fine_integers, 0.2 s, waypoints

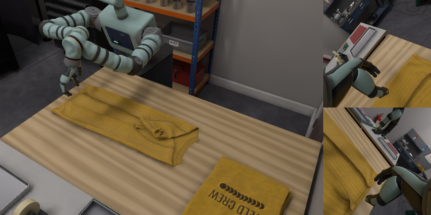R 542 63 126, 0 0 -100, 98 21 0, 41, tips 13 13 104, 18 66 105, 3 66 105. L 675 212 198, -28 -2 -96, -96 0 28, 41, tips 13 -13 105, 18 -66 105, 3 -66 105. Base. Camera 1249 1090 923, -62 -45 -65, -59 81 1
54240,6268,12643,-19775,-24382,42,4098,1300,1270,10443,1784,6612,10548,335,6644,10526,67489,21168,19780,20694,-20562,-2795,4058,1253,-1306,10479,1765,-6615,10502,303,-6631,10524,0,0,0

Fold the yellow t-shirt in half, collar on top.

53418,6157,12472,-18572,-25315,69,4206,1312,1238,10442,1780,6610,10545,339,6639,10521,67625,19988,19128,19763,-21606,-2560,4176,1265,-1211,10477,1761,-6678,10500,307,-6687,10519,3,-11,0
